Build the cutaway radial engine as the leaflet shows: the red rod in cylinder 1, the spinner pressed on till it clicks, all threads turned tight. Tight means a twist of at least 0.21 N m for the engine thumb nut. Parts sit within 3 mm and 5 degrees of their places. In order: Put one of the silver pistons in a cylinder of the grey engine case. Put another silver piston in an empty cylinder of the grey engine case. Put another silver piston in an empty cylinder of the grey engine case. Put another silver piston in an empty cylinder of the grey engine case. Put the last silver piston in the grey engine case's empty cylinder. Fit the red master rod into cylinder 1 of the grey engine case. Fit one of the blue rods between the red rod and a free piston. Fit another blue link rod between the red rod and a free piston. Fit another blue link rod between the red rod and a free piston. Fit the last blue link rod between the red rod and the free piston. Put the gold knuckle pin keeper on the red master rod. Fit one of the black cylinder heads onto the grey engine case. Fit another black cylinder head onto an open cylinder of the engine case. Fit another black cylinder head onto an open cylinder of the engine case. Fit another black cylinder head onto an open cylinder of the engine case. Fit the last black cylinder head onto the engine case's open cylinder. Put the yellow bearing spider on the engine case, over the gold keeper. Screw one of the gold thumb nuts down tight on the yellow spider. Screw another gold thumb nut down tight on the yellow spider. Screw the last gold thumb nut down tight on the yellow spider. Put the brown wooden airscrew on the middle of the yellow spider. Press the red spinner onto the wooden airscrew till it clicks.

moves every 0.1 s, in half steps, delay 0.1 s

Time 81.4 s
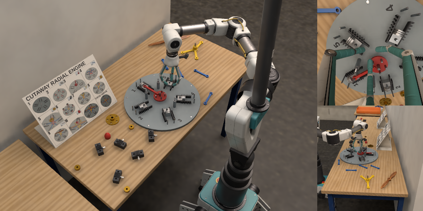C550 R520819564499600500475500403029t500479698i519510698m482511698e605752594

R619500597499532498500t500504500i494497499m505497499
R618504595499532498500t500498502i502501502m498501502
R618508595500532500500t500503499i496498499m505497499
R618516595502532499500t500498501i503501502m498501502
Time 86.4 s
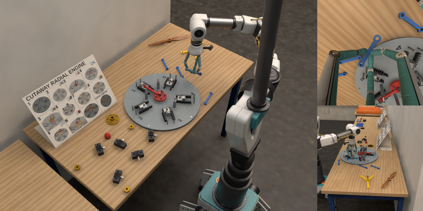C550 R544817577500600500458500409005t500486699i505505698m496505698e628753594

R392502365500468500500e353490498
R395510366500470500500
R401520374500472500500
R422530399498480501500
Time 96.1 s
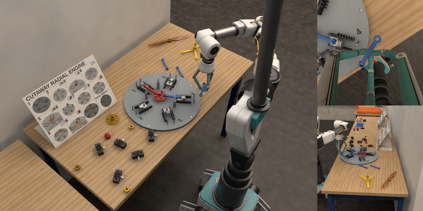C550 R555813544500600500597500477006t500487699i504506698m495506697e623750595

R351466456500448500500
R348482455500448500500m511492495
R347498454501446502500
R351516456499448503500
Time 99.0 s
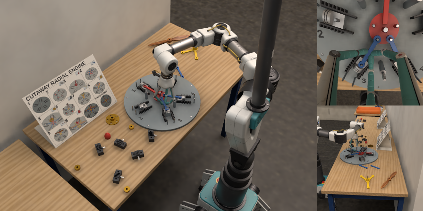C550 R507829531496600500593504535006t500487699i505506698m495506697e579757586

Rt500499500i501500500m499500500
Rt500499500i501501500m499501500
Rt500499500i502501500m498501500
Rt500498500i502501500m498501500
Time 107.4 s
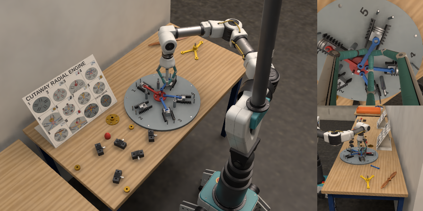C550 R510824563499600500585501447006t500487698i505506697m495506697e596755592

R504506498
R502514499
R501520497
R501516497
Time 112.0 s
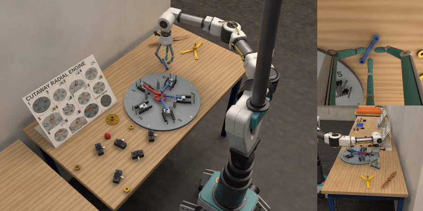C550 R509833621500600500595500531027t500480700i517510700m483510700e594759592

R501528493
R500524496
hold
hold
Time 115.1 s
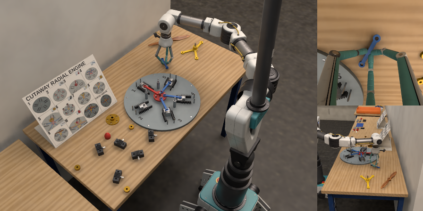C550 R509833620500600500595500533005t500486699i506505697m496505698e594757592

R485396444500452500500t500515495i494491496m509485494
R478404418500434500500
R474414398500422500500
R470432378500414500500m508484494
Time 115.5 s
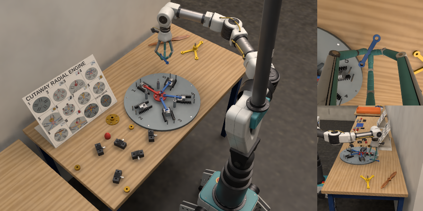C550 R507818612500600500583500556005t500486699i506504697m496504698e594751591

R465446362500410500500
R462460352500406500500t500516495i495491497
R460470348499404498500
R460482347499404498500
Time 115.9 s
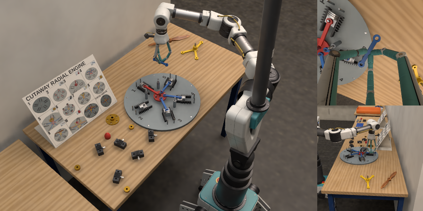C550 R502810594499600500551500586005t500485699i506504697m496504698e591748590

R459490347499404498500
R461496346500404500500
R461500346500404500500i496491497m507485494
R462510347500404500500e432502467
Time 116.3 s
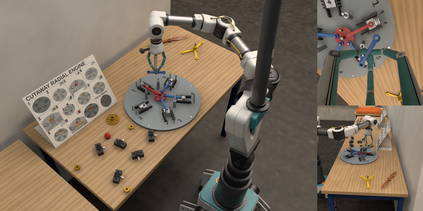C550 R494808566500600500493500600005t500485699i506504697m496504698e579748586

R462524352500408500500
R468546371500420500500
R475564395500438500500
R483572432500460500500
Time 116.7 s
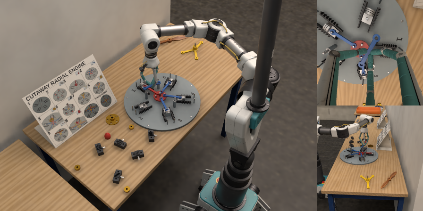C550 R489811546500600501451499587005t500485699i507503697m496504698e570748581

R490568460498476501500t500517494i497490497m507486495
R497546481
R500524491
hold
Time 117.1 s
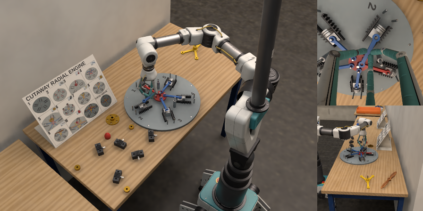C550 R487823537500600500435500576006t500485699i507503697m496504698e565754579

hold
hold
R501500502495502498500
R500500504488504500500
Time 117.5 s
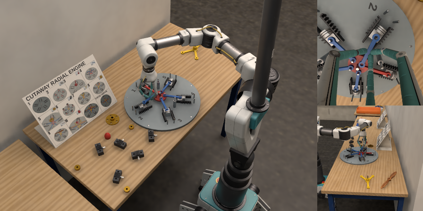C550 R487823537500600499435500576006t500485699i507503697m496504698e566755579

R500504504
R499506503
R499512498
R501516497
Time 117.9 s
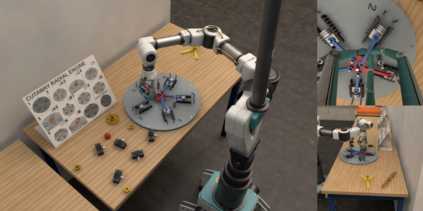C550 R486825538500600495437504577006t500485699i507503697m496504698e567757580

R501516497
hold
hold
hold
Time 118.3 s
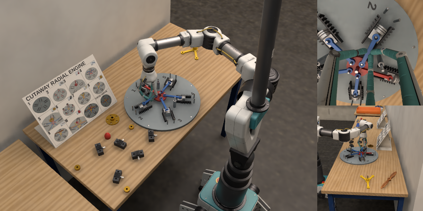C550 R486827538500600495437504577006t500485699i507503697m496504698e567758580

hold
R501506497499500498500
R501514497
R501516497
R501512497t500513495i498493498m505491496
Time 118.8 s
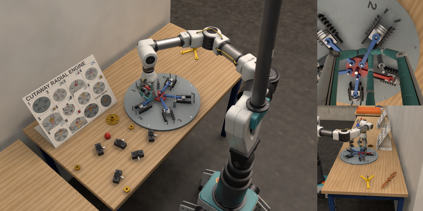C550 R487828538501600494437505577006t500485699i507503697m496504698e567758580

Rt500505499i499498500m501496499
Rt500499500i501500500m499500500
Rt500499500i501500500m499500500
Rt500498500i502501500m498501500
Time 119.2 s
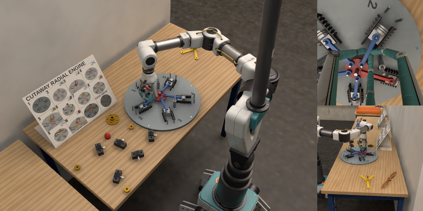C550 R487830538501600494437505577009t500483700i508504698m495505698e567759580

Rt500498500i503501500m498501500
Rt500496499i505503500m493503500
Rt500497500i506503501m490504501
Rt500499500i505503501
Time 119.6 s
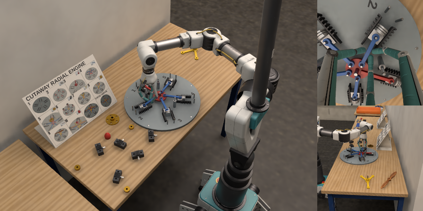C550 R487830538501600494437505577020t500479699i513507698m489508699e567759580

Rt500502500i503502501
Ri502502501m498501500
hold
Rm499500500
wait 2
R501480497
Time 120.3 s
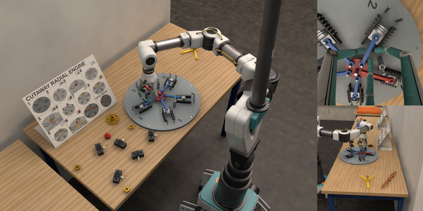C550 R487830538501600494437505577025t500481699i516509699m484510699e567759580

R501462497
R501442497
R501434497
R501432497
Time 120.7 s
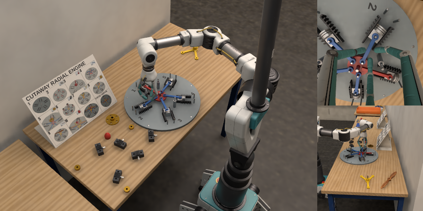C550 R487823538500600494437505577025t500481699i516509699m484510699e567756580

R500438496
R501456497
hold
hold
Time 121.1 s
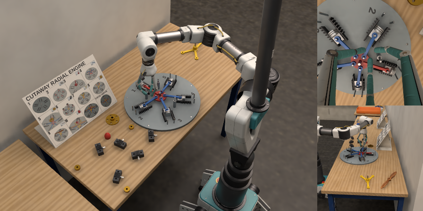C550 R487815538500600494437505577025t500481699i516509699m484510699e566752579

hold
hold
B500501504
B498502514
R500498496 B496505530
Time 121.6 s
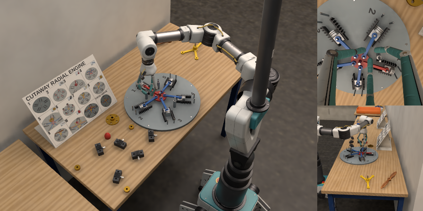C550 R485815536501600494436505576025t500481699i516509699m484510699e564752578

B494508546
R498498492500500500500 B493511559
R497498493 B492512568
B491512573
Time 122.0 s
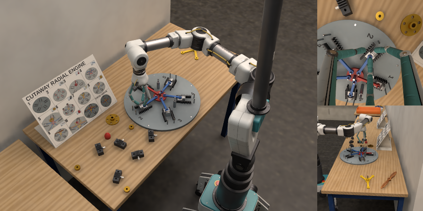C550 R473815512502600494424505565025t500481699i516509699m484510699e544752566

B490512575
B491512573
B492511566
B493509556
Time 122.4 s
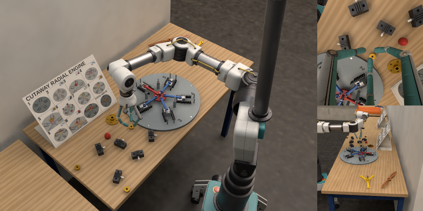C550 R464814481503600494414505550025t500481699i516509699m484510699e527752551

B494507543
B497504527
B499502511
hold
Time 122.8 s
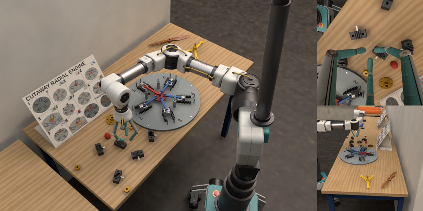C550 R461814463503600495409505541025t500481699i516509699m484510699e515752537

hold
hold
hold
R502496496t500499500i501501500m499501500
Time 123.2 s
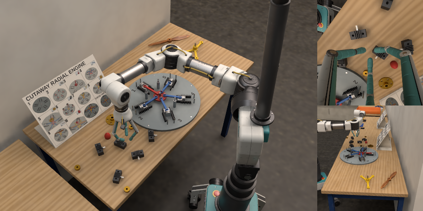C550 R461815464503600494409505541025t500481699i516509699m484510699e514752537

R500486502t500497500i503502500m497502500
R494474512500502500500
R479470541502508500500m498501500
R463472573502514502500
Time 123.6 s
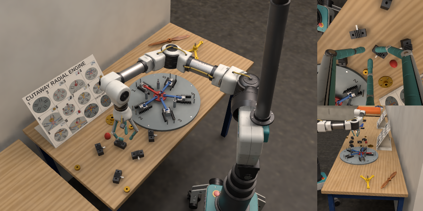C550 R460812466503600495409505542031t500478699i519511699m481511699e515751537

R446480604504524502500
R434486624504532502500
R431496635504538502500
R429506637506540502500
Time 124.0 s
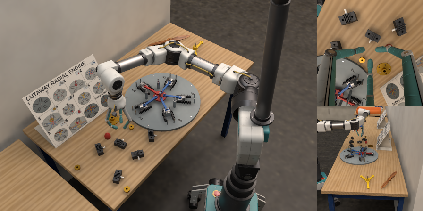C550 R452810481502600496415504553031t500478699i519511699m481511699e517750541

R433524631506540504500
R438542620506540504500
R451570598506536502500
R463588575506532502500
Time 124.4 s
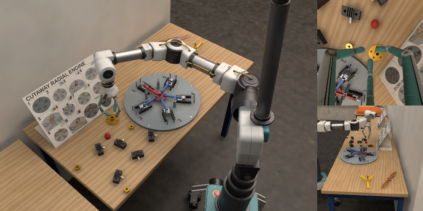C550 R440816504501600498431502572031t500478699i519511699m481511699e520751545

R478590545504524502500
R487578522
R496548508502508502500
R500524502
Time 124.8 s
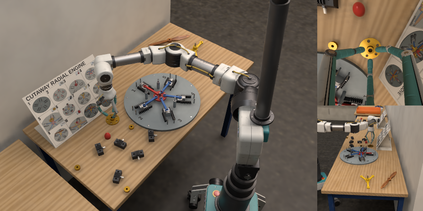C550 R437828510500600500439500579031t500478699i519511699m481511699e520756545

hold
hold
hold
R504514498
R506530498
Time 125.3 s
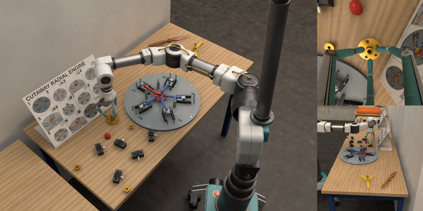C550 R437830511500600500439500580031t500478699i519511699m481511699e520758545

R506534500
R504526498
R504512498
hold
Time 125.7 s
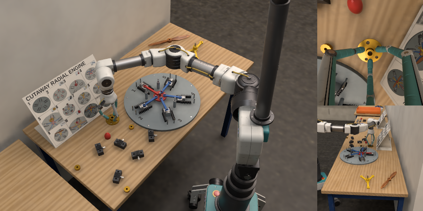C550 R437835511500600500439500580031t500478699i519511699m481511699e520760545

hold
Rt500502500i498499500m502499500
Rt500504500i496497500m504498500
Rt500504500
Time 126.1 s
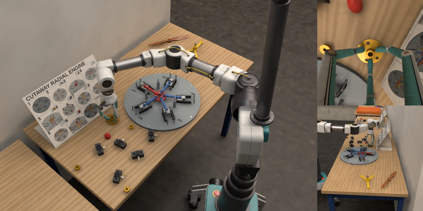C550 R437836511500600500439500580029t500479699i518511699m482511699e520760545

Rt500504500i496498500m504498500
Rt500504500i496498500m504498500
Rt500504500i499500500m504497500
Rt500501500i498499500m501499500
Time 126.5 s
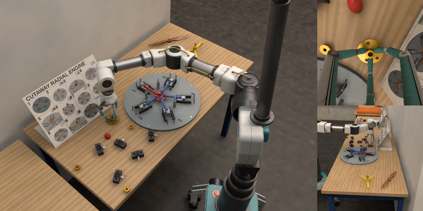C550 R437836511500600500439500580019t500484699i514508700m487508699e520760545

Rt500506498i491495497m508495497
Rt500511496i484491494m514491494
Rt500511496
Rm514492494
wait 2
R502486498
R502470498
R504442500500502500500
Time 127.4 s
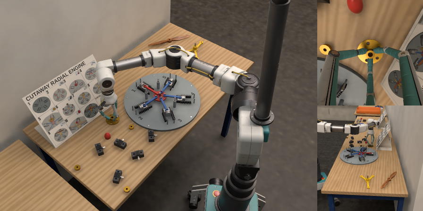C550 R437835511500600500439500580018t500485699i514508699m487508699e520760545

R510414504500508500500
R526390511500518500500i484492494m515491494
R545380522500528500500t500512496i482491493m517490493
R567386536500534500500t500514495i480490492m519489492
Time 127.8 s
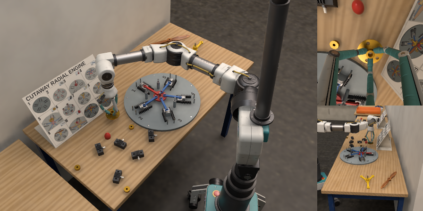C550 R440820512500600500446500584017t500485699i514508699m487508699e522753548

R588400547500538500500t500515495i479489491m520488491
R606424558500542498500t500514495
R620444566500544498500m521488491e599482586
R629464569500544498500
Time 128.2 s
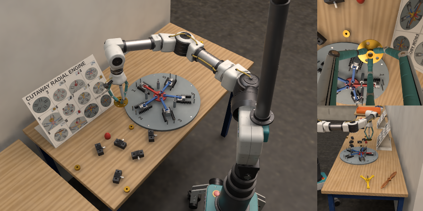C550 R453808520499600500463500593017t500486699i513507699m487508699e531749557

R633478571500544500500
R635492573500544498500
R635502573500544498500
R635514573500544498500
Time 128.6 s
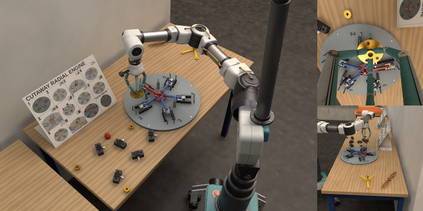C550 R476805533499600500489500599017t500486698i513507699m487508699e554749574

R631526569500544498500
R618544562500540498500
R600558552500532498500
R569564536500520498500
